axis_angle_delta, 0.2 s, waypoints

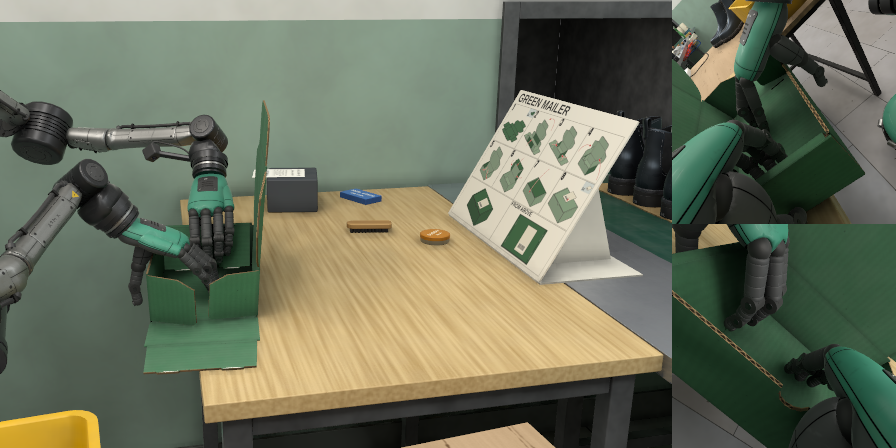R 397 -52 761, 9 -1 -100, 99 -11 9, 96, tips 16 -8 122, 21 106 124, 4 107 125, -12 107 122, -28 104 102. L 469 64 779, -2 -9 -100, 25 96 -9, 42, tips 16 -24 124, 21 -80 125, 4 -81 125, -13 -81 121, -28 -79 109. Base. Camera 231 -1189 1211, 34 89 -29, 93 -36 0

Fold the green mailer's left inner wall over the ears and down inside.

right position: 0.0 0.0 -0.7; rotation: 0.12 0.99 0.04 1.9; thumb: -0.1 0.0 0.1; middle: 0.1 0.1 0.1; ring: 0.0 0.1 -0.1; little: 0.0 0.0 0.1
left position: 0.1 0.4 -0.2; rotation: 0.78 0.63 0.03 0.6; gripper: 3.6; thumb: 0.0 -0.3 0.0; index: 0.0 0.4 0.0; middle: 0.0 0.2 0.0; ring: 0.0 0.1 0.0; little: 0.0 0.2 0.0
base: 0.0 0.0 0.0
